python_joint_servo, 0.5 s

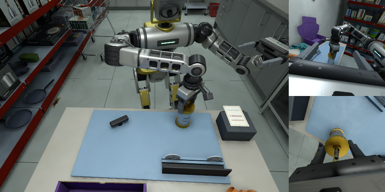R joints 110 14 -100 84 -70 87 37, 455 -17 127, 0 0 -100, 50 -87 0, 69. L joints 52 40 0 93 -55 89 -37, 436 207 332, 6 -100 -7, -100 -6 -3, 110. Torso joints 293. Base. Camera 873 -277 660, -69 13 -71, 20 98 -2
right.servo_j([1.917, 0.246, -1.751, 1.461, -1.227, 1.517, 0.654])
right.gripper.move(0.069)
left.servo_j([0.907, 0.695, -0.006, 1.624, -0.966, 1.554, -0.647])
left.gripper.move(0.110)
torso.move(0.293)
base.move(0.000, 0.000, 0.000)

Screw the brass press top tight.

right.servo_j([2.003, 0.215, -1.893, 1.459, -1.123, 1.422, 1.825])
right.gripper.move(0.059)
left.servo_j([0.905, 0.694, -0.006, 1.621, -0.967, 1.555, -0.651])
